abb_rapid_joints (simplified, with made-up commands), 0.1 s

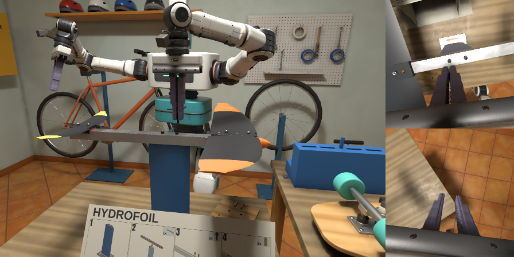R joints 110 72 -79 108 -90 103 61, 458 -392 480, 33 -7 -94, -44 -90 -9, 24. L joints 113 36 -97 76 -74 100 53, 531 229 441, 0 0 -100, 22 -98 0, 4. Torso joints 378. Base. Camera 1113 538 588, -88 -40 -27, -41 91 1
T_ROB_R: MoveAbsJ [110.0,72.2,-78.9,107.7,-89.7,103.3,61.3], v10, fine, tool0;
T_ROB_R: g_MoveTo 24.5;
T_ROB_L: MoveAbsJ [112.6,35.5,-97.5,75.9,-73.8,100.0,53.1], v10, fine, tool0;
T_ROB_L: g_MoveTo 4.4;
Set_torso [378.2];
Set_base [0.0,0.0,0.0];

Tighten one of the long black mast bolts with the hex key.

T_ROB_L: MoveAbsJ [112.2,35.3,-97.6,75.2,-74.0,99.7,52.9], v30, fine, tool0;
T_ROB_L: g_MoveTo 0.2;
